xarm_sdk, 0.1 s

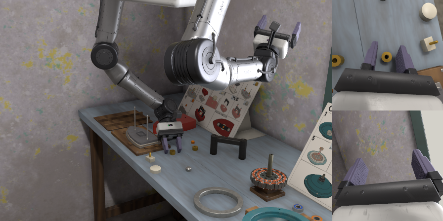R 230 -275 514, 76 17 62, 30 -95 -12, 94. L 110 59 23, -39 -66 -64, -86 51 0, 40. Base. Camera -880 -968 696, 64 69 -34, 74 -68 1
right.set_servo_cartesian([229.8, -274.9, 514.4, -10.5, -50.7, -154.3])
right.set_gripper_position(850)
left.set_servo_cartesian([110.1, 59.0, 23.4, 179.9, -49.9, -120.5])
left.set_gripper_position(361)
base.move(0.0, 0.0, 0.0)

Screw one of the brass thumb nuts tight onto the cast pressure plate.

right.set_servo_cartesian([229.8, -274.9, 514.5, -10.5, -50.7, -154.3])
left.set_servo_cartesian([110.2, 59.0, 23.4, 179.9, -49.9, -120.5])
left.set_gripper_position(117)
base.move(0.0, -0.1, 0.0)
